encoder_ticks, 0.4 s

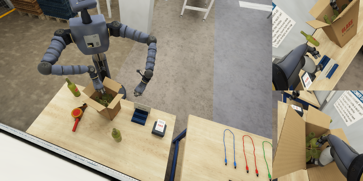R joints 87 25 -117 121 32 -69 102, 447 -24 318, 0 2 -100, 97 22 1, 53, tips 15 13 124, 24 81 125, 6 80 125, -10 41 63, -22 40 56. L joints 77 58 -96 83 112 -44 -49, 569 285 319, 0 2 -100, -50 87 2, 26, tips 15 -26 124, 23 -67 126, 6 -68 125, -10 -40 66, -22 -40 59. Torso joints 858. Base. Camera 1161 73 1320, -52 17 -84, 29 96 1
3043,2336,717,3422,2416,1261,3214,53,15,13,124,24,81,125,6,80,125,-10,41,63,-22,40,56,2922,2702,957,2991,3323,1542,1495,26,15,-26,124,23,-67,126,6,-68,125,-10,-40,66,-22,-40,59,858,0,0,2048

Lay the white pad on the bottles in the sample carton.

3127,2363,764,3449,2528,1258,3160,53,15,13,124,24,81,125,7,80,125,-10,41,64,-22,40,58,2850,2652,928,2888,3289,1695,1608,27,15,-26,124,23,-67,126,6,-68,125,-10,-40,65,-22,-40,59,862,0,0,2048
